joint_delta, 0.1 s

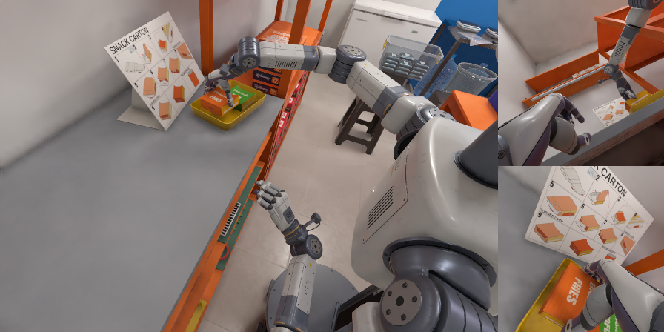R joints 93 46 -92 80 67 -63 45, 703 -292 86, 0 0 -100, 100 -9 0, 96, tips 16 -14 122, 21 102 125, 4 100 126, -12 100 122, -28 96 106. L joints 16 22 -83 110 -103 -72 100, 401 -45 10, 96 -24 -14, -13 3 -99, 11, tips 15 -28 124, 15 -64 125, 6 -44 74, -10 -40 66, -22 -39 60. Torso joints 561. Base. Camera 282 397 579, 24 -65 -72, -88 -45 11

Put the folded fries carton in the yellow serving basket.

R500500500500500501499489t499519504i499486503m500498500r500496501l500501499 L500500500500500500500499t500500500i500500500m500500500r500500500l500500500 B500500500
